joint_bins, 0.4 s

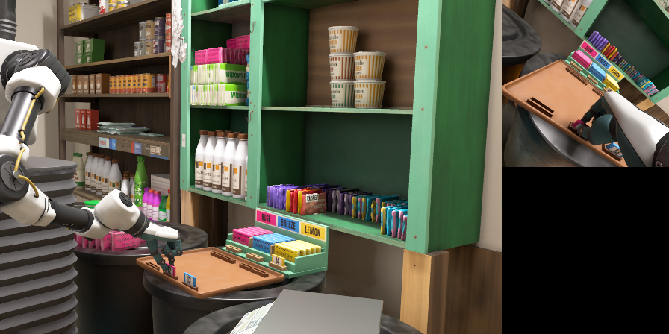R joints -41 29 119 -25 -30 59, 287 -340 676, 24 -5 -97, 95 -21 24, 0, tips 15 39 125, 16 56 127, 6 43 74, -10 40 66, -22 39 60. Torso joints 263. Base. Camera -635 -1417 1087, 75 65 -11, 66 -75 2

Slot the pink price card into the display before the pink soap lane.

126 132 131 128 125 131 0 129 133 126 129 124 127 128 128 124 128 128 125 129 128 125 128 128 128 128
